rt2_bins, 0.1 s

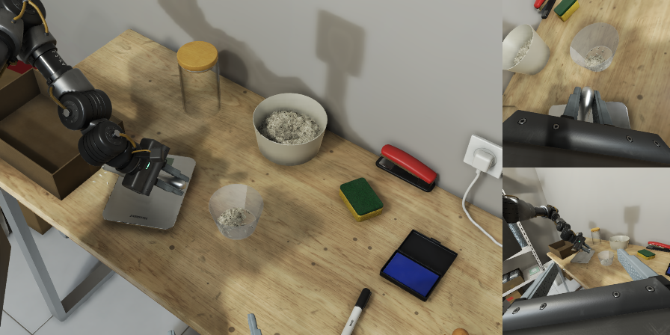R 460 -49 1166, -7 99 -7, 100 8 4, 110. L 417 425 958, 67 3 -74, -48 -74 -46, 22. Camera 470 -540 2080, 7 66 -75, 99 -12 -1

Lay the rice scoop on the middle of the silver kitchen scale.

0 128 128 128 128 128 128 0 128 128 118 128 128 128 255
